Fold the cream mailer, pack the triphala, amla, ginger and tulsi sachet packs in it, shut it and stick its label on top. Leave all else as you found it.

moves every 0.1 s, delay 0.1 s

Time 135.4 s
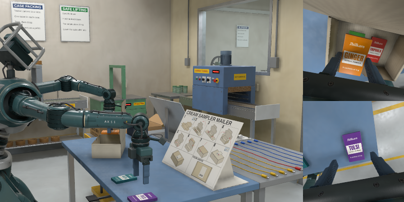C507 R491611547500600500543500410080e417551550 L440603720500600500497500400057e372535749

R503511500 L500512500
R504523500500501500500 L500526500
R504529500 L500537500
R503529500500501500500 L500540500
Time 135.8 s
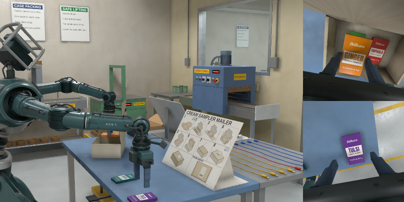C507 R492618547500600500543500409080e419554553 L440611720500600500497500400057e373541748

R501526500 L500534500e503516496
R500522500 L500524500
R500513499 L500512500
R501504500
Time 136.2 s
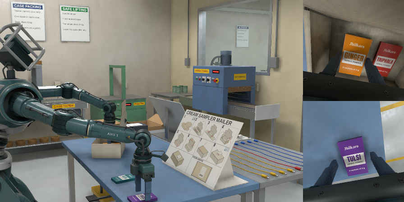C507 R493629547499600500542500409080e420559555 L440624720500600500497500400057e374547747

hold
R500500500500500500474 L500500500500499500517
hold
L500500500500500500500
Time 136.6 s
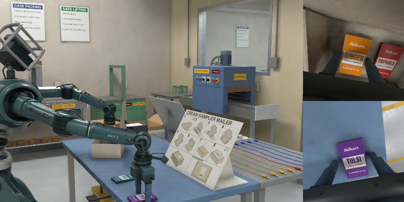C507 R493629547500600500542500409070e420559556 L440625721500600500498500400066e374547747

hold
hold
hold
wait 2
R500481500 L500482500
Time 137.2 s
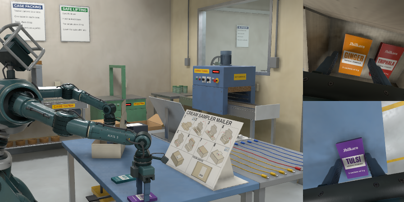C507 R493629547500600500542500409057e420559556 L440625721500600500497500400074e374547747

R500461500 L500463500
R499449500 L498452501e494473506
R498450503500501500500 L493452504500499500500e491471509
R490460517500503500500 L477465514500495501500e479475523
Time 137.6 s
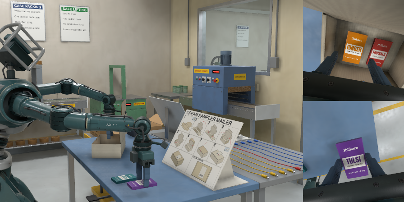C507 R493609548500600500541500409057e418552552 L439606721500600500498500400074e371536750

R480473532500504500500 L461482525500491501500e467482536
R472486543500506500500 L452492530499490500500e459488541
R469496549500507500500 L450496531499489500500e455491539
R468501552500507501500 L449498531500489501500e453494535
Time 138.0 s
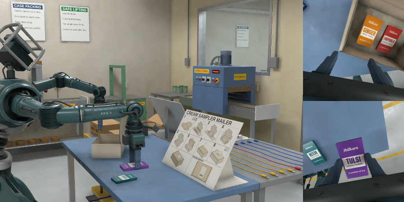C507 R481601565501600499534499406057e409549543 L419600733501600500513500401074e353530766

R468501553501507501500 L449499532500489501500e450496531
R468501552501507500500 L449499532500489501500
R468501552500507500500 L449498532500489501500
R468501552500507501500 L449498531500489501500
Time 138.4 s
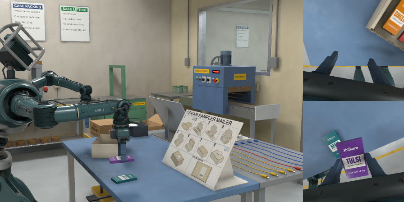C507 R467601587501600499523499403057e407548542 L396599746501600500529500404074e330529778

R468502553501507501500 L449499531500489501500
R468501553501507501500e513501509 L450498532500490501500
R467501552501507501500e517501514 L454499529500490501500
R468500552501507500500e520504518 L471500518
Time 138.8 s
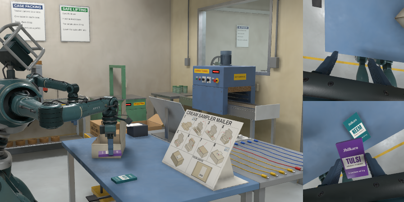C507 R452602610500600500513500401057e413549546 L374598759501600500544500410074e303534782

R468501552500507500500e524505523 L490500506500498501500
R469501552500507500500
R471500553501506500500 L500501500
R476500555501505501500
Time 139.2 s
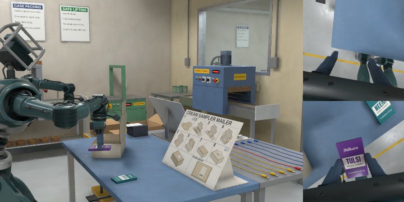C507 R437602633501600500503500400057e424552559 L372598760500600500545500411074e301535782

R483501557500505501500
R493502559e527505555
R502502559501502500500e522500558
R508501559e516501557 Le499498500
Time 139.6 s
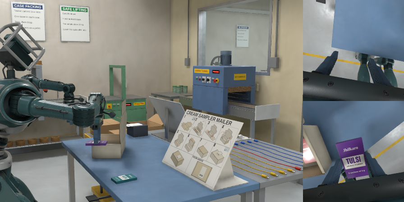C507 R433603658500600499497499400057e435554584 L372598760500600500545500411074e301536782

R511501559
R512501559
R512502559
R512501556
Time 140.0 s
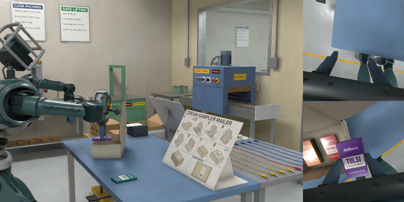C507 R437603685499600500497500400057e437555610 L372598760500600500545500411074e301535782

R511501549
R507501529
R503501509
R502500500
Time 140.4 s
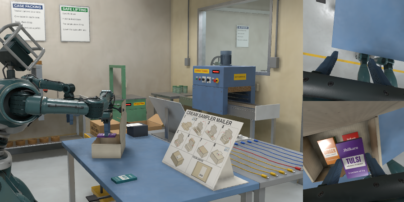C507 R439604698500600500497500400057e435555624 L372598760500600500545500411074e301535782

hold
hold
hold
R501514499
R501529500e499510500
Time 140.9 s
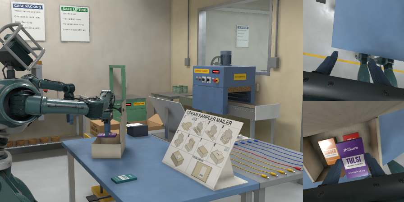C507 R439604698500600500497500400057e435556623 L372598760500600500545500411074e301535782

R500538500
R500539500
R500533500
R500523500500500500517
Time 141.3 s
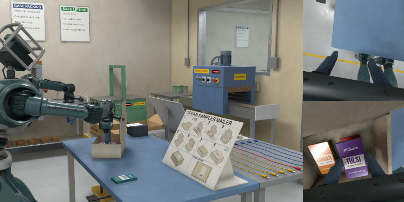C507 R439621698500600500497500400057e434563624 L372598760500600500545500411074e301535782

R500511500
R500503500
hold
hold
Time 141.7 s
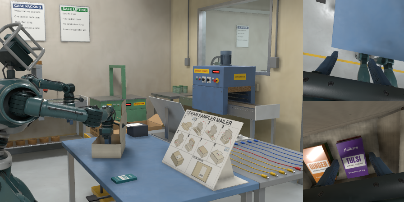C507 R439625698500600500497500400074e433564624 L372598760500600500545500411074e301535782

hold
R500481500
R500461499
R499450496
R498451489e506475490
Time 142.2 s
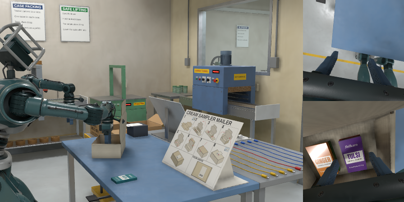C507 R439614698500600500497500400074e435559623 L372598760500600500545500411074e301535782

R494467470e507483471
R491486450e507494451
R489498440
R488501438
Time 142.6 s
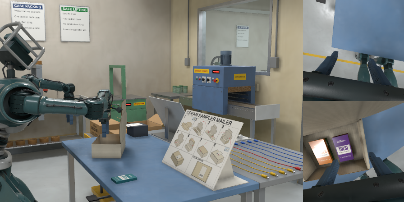C507 R437602682500600501497501400074e438554604 L372598760500600500545500411074e301536782

R487500439
R488501438499499501500
R493500438499495501500
R499499438499490501500
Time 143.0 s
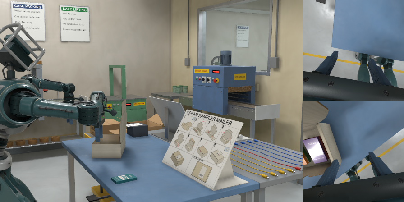C507 R432601655500600501499501400074e433554577 L372598760500600500545500411074e301535782

R509496440499482501500e472489445
R518494444499475500500
R521494452500473500500
R520495462499476501500
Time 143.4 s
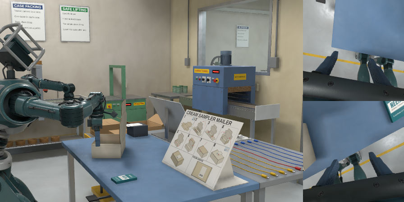C507 R438599630501600501529500404074e421550555 L372598760500600500545500411074e301535782

R512496479499485501500
R504499494
R501500500
hold
